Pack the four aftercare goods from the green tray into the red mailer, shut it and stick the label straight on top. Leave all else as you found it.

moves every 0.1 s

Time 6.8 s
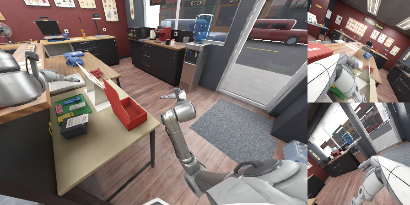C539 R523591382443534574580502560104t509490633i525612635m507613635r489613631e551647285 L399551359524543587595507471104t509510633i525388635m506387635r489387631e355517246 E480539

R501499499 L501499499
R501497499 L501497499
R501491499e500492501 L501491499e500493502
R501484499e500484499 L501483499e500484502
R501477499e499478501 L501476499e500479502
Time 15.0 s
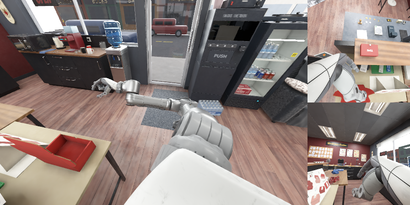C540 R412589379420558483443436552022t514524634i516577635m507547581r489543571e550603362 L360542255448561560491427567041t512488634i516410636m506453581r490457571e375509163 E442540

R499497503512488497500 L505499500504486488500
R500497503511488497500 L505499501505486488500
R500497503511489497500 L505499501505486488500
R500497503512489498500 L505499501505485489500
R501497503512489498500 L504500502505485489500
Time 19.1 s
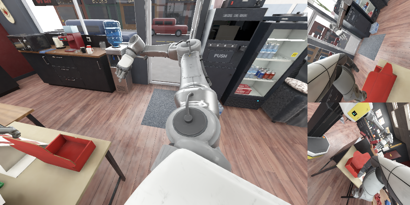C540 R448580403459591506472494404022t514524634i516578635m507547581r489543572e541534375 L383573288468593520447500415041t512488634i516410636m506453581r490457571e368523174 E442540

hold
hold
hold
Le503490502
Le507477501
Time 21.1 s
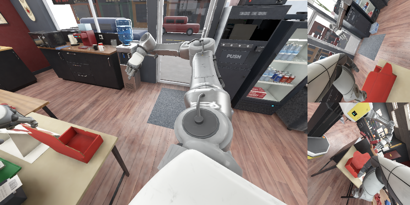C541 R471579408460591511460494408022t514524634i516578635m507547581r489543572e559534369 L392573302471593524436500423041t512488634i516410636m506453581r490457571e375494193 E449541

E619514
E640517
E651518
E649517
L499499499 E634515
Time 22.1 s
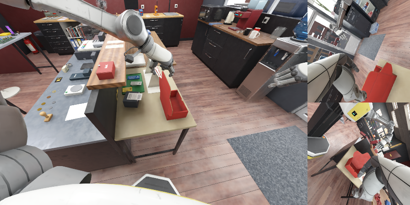C548 R641577342490591541401494490022t514524634i516578635m507547581r489543572e650531246 L509571359506593537402500517041t512488634i516410636m506453581r490457571e406492320 E510548

hold
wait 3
B500499501
B501495504
B501490508
B502485512
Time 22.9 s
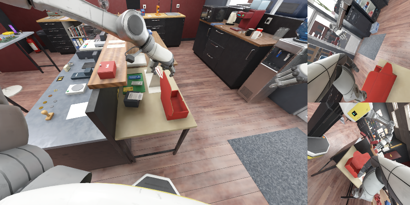C548 R642576342491591541401494490022t514524634i516578635m507547581r489543572e650531246 L510571359507593537402500518041t512488634i516410636m506453581r490457571e407492320 E510548

B502480515
B503474519
B504469524
B505464528
B506460531
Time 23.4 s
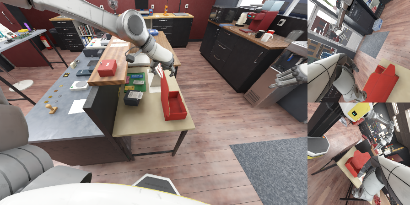C548 R642577342490591541401494490022t514524634i516578635m507547581r489543572e650531246 L510571359507593537402500518041t512488634i516410636m506453581r490457571e407492321 E510548

B507456534
B507451538
B507448541
R499499499 B508444543
B509441545
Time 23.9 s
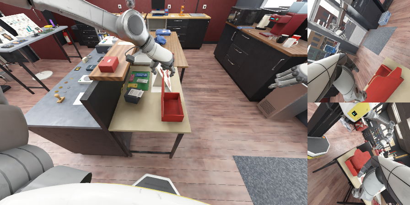C548 R641577342490591541401494490022t514524634i516578635m507547581r489543572e650531246 L510571359507593537402500518041t512488634i516410636m506453581r490457571e407492321 E510548

B510438548
B510436550
B510435551
B511433552
B511431553
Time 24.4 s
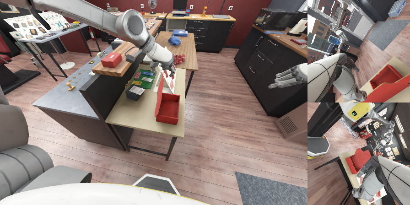C548 R641577342490591541401494490022t514524634i516578635m507547581r489543572e650531246 L510571359507593537402500518041t512488634i516410636m506453581r490457571e407492321 E510548

B511430554
B511431554
B512431554
B511431554
B511432553
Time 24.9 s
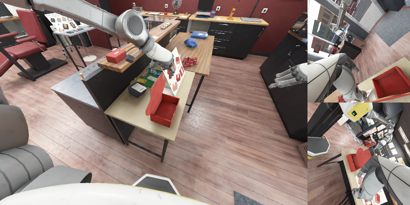C548 R641577342490591541401494490022t514524634i516578635m507547581r489543572e649531246 L510571359507593537402500518041t512488634i516410636m506453581r490457571e406492321 E510548

B511433552
B510435550
B509437549
B509440547
B509442545
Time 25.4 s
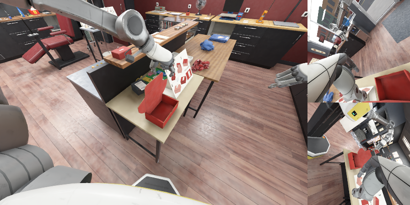C548 R641577342490591541401494490022t514524634i516578635m507547581r489543572e649531246 L510571359506593537402500518041t512488634i516410636m506453581r490457571e406492321 E510548

B509445542
B508449539
B507454536
B506458533
B505462530
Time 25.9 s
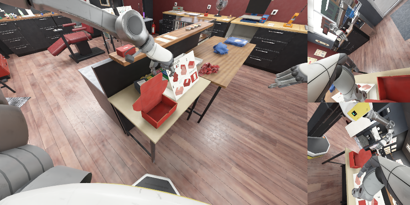C548 R641577342490591541401494490022t514524634i516578635m507547581r489543572e649531246 L509571359506593537402500518041t512488634i516410636m506453581r490457571e406492320 E510548

B504466526
B504471522
B503476518
B502482515
B502487511
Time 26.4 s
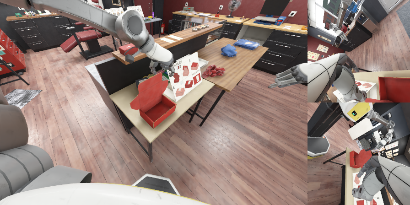C548 R641577342490591541401494490022t514524634i516578635m507547581r489543572e649531246 L509571359506593537402500518041t512488634i516410636m506453581r490457571e405492320 E510548

B501492506
B501496502
B502496503
B505492507
B508486511
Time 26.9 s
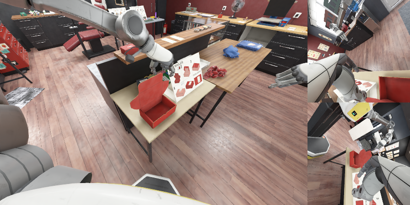C548 R641576342491591541401494490022t514524634i516578635m507547581r489543572e650531246 L510570359507593537402500518041t512488634i516410636m506453581r490457571e407492321 E510548

B512481515
B516476520
B519471524
B521465528
B524461532
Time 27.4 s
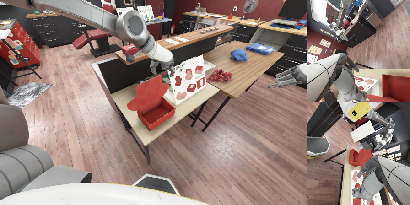C548 R642577342490591541401494490022t514524634i516578635m507547581r489543572e650531246 L510571359507593537402500518041t512488634i516410636m506453581r490457571e407492321 E510548

B527458535
B530454538
L499500500 B533450541
B536446545
B537444547
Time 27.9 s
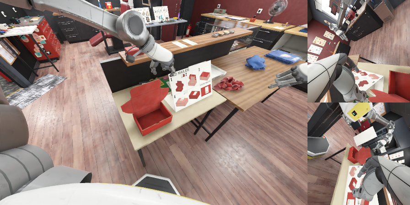C548 R642577342490591541401494490022t514524634i516578635m507547581r489543572e650531246 L510571359507593537402500518041t512488634i516410636m506453581r490457571e407492321 E510548

B538442549
B540440550
B541438551
B541437552
B542436553
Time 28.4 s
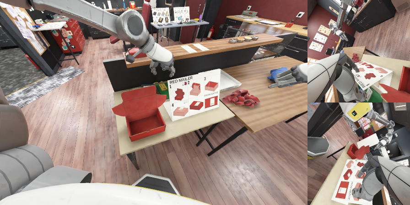C548 R641577342490591541401494490022t514524634i516578635m507547581r489543572e650531246 L510571359507593537402500518041t512488634i516410636m506453581r490457571e407492321 E510548

B543437553
B542437552
B541438552
B541439551
B540440550
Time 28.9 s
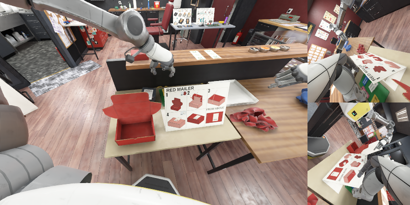C548 R641577342490591541401494490022t514524634i516578635m507547581r489543572e649531246 L510571359507593537402500518041t512488634i516410636m506453581r490457571e406492321 E510548

B538442548
B536445546
B535447543
B532450541
B529455538
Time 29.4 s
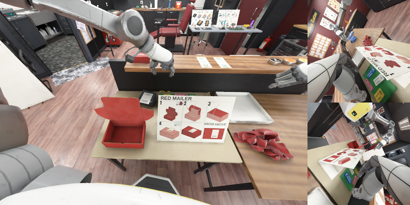C548 R641577342490591541401494490022t514524634i516578635m507547581r489543572e649531246 L509571359506593537402500518041t512488634i516410636m506453581r490457571e406492320 E510548

B527459534
B524463530
B521467527
B517472523
B514477519
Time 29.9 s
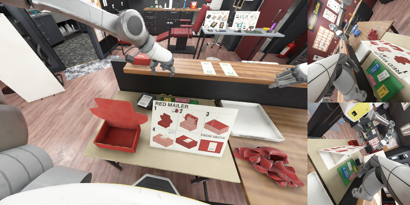C548 R641577342490591541401494490022t514524634i516578635m507547581r489543572e649531245 L509571359506593537402500518041t512488634i516410636m506453581r490457571e406492320 E510548

B511482515
B508487510
B504493506
hold
hold
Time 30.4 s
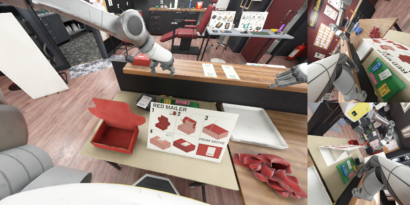C548 R641577342490591541401494490022t514524634i516578635m507547581r489543572e649531245 L509571359506593537402500518041t512488634i516410636m506453581r490457571e406492320 E510548

hold
hold
hold
hold
hold
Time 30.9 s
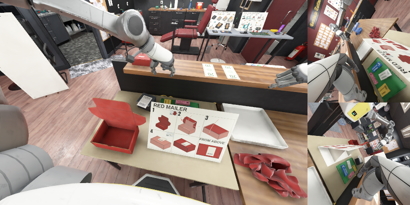C548 R641577342490591541401494490022t514524634i516578635m507547581r489543572e649531246 L510571359506593537402500518041t512488634i516410636m506453581r490457571e406492320 E510548

hold
L499513502498504498500t500502500i500498500
L501528505496508497500
L504541509496510495500i500498500
L506547509496511494500t500501500
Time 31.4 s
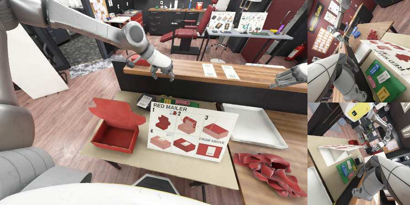C548 R641577342490591541401494490022t514524634i516578635m507547581r489543572e650531246 L511581361513594532404504527043t512490634i516408636m506453581r490457571e405505328 E510548

L508550506497509494500
L510550504499507494500
L513550503500505495500
L513550503501503496500
L513550503
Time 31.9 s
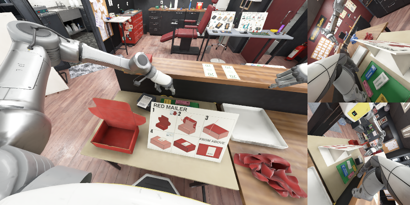C548 R641577342490591541401494490022t514524634i516578635m507547581r489543572e650531245 L518607364524593527408513538044t512490634i516408636m506453581r490457571e407533338 E510548

L514551502502500498500
L515550502503499499500
L516549502503499501500
L521545505503499505500
L525542508502499508500
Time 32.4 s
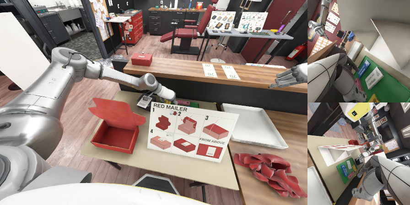C548 R641577342491591541401494490022t514524634i516578635m507547581r489543572e650531245 L527634366523593530408510538044t512490634i516408636m506453581r490457571e419551343 E510548

L525536507502500508500
L521530503501500506500
L511517501
hold
L499498499
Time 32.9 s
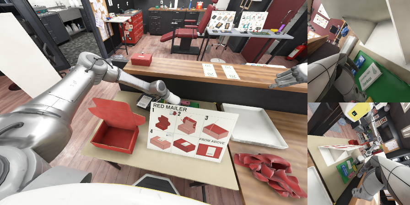C548 R641577342490591541401494490022t514524634i516578635m507547581r489543572e649531245 L535647368515594530407502538044t512490634i516408636m506453581r490457571e433556345 E510548

L499498499501500500500
L501501499
L507509498
L512518496
L513522495501500500500
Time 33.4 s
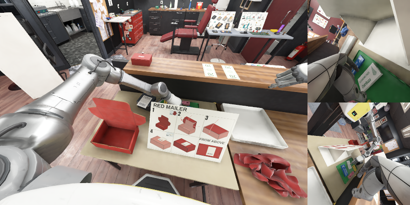C548 R641577342490591541401494490022t514524634i516578635m507547581r489543572e649531245 L538651368514594531407502538044t512490634i516408636m506453581r490457571e437559345 E510548

L511522495
L506518497
L502515499
L500513499
L499513499
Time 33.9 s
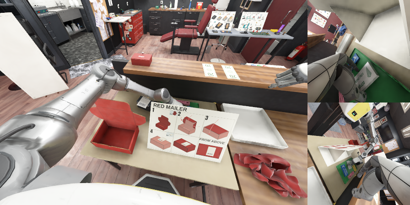C548 R641577342490591541401494490022t514524634i516578635m507547581r489543572e649531245 L542661367514594531408501538044t512490634i516408635m506453581r490457571e441568344 E510548

L498508499
hold
hold
R499500501
Li502499500
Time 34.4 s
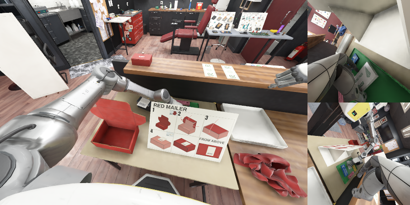C548 R641577342490591541401494490022t514524634i516578635m507547581r489543572e650531246 L542661367515594532408502538044t512491634i515408635m506453581r490457571e442569344 E510548

L498505500
L498503500i501502500
L498503499t501497500i501506500
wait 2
Li501506500
hold
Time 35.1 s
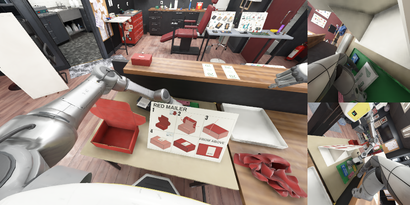C548 R641577342490591541401494490022t514524634i516578635m507547581r489543572e649531246 L542661367515594532408502538043t512491634i515410635m506453581r490457571e442569344 E510548

Lt500501500i501506500
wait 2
Li501505500
Li501505501
hold
Lt500501500i501505500
Li501505500
hold
Li501505500
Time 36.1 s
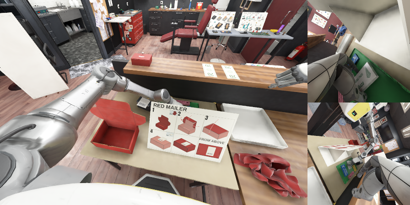C548 R641577342490591541401494490022t514524634i516578635m507547581r489543572e649531246 L542661367515594532408502538043t512492634i515413635m506453581r490457571e441569344 E510548

hold
Li501505500
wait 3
Lt500497500i501503500m500500499
Lt500492500i502509499m500500497r500499498
Lt500486500i502514499m500500496r500500497
Lt501485500i503516499r500500497
Lt501485499i502513498m500500497r500500497
Lt501486499i502513498m500500497r500500497
Lt501486499m500500497r500500497
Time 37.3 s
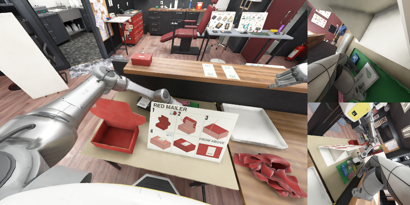C548 R641577342490591541401494490022t514524634i516578635m507547581r489543572e649531246 L542661367515594532407502538034t512487634i516420635m506453575r490457567e441568344 E510548

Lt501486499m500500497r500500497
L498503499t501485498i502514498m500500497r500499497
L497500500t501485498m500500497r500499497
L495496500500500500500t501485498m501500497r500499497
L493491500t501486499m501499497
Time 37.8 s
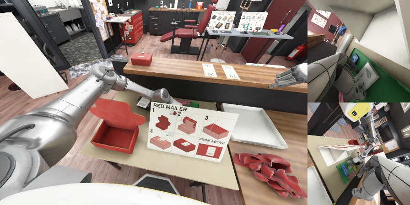C548 R641577342490591541401494490022t514524634i516578635m507547581r489543572e649531245 L541660367515594532407502538033t513486634i517420635m507453570r489455562e441568344 E510548

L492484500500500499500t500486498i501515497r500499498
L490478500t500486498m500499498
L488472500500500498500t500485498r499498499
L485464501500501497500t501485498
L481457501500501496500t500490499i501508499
